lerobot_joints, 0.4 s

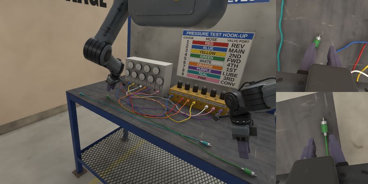R joints -26 62 -62 123 26 -76 141, 67 -335 81, 2 -34 -94, -100 -4 0, 31. L joints -44 -4 28 111 15 -51 59, 118 530 81, 10 51 -85, 99 3 14, 28. Torso joints 721. Base. Camera -564 -329 492, 70 61 -37, 67 -74 5
{"right_j1.pos": -26.4, "right_j2.pos": 61.9, "right_j3.pos": -61.7, "right_j4.pos": 122.8, "right_j5.pos": 25.8, "right_j6.pos": -75.5, "right_j7.pos": 140.7, "right_grip.pos": 33, "left_j1.pos": -44.1, "left_j2.pos": -4.0, "left_j3.pos": 28.1, "left_j4.pos": 111.3, "left_j5.pos": 15.4, "left_j6.pos": -51.1, "left_j7.pos": 59.5, "left_grip.pos": 30, "t1.pos": 720.9, "forward.pos": 0.0, "left.pos": 0.0, "turn_left.pos": 0.0}

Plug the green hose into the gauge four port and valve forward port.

{"right_j1.pos": -32.0, "right_j2.pos": 61.8, "right_j3.pos": -55.7, "right_j4.pos": 120.1, "right_j5.pos": 22.1, "right_j6.pos": -71.4, "right_j7.pos": 142.7, "right_grip.pos": 33, "left_j1.pos": -43.7, "left_j2.pos": -4.3, "left_j3.pos": 29.7, "left_j4.pos": 108.5, "left_j5.pos": 13.4, "left_j6.pos": -49.0, "left_j7.pos": 61.2, "left_grip.pos": 30, "t1.pos": 720.9, "forward.pos": -0.1, "left.pos": -0.1, "turn_left.pos": 0.0}
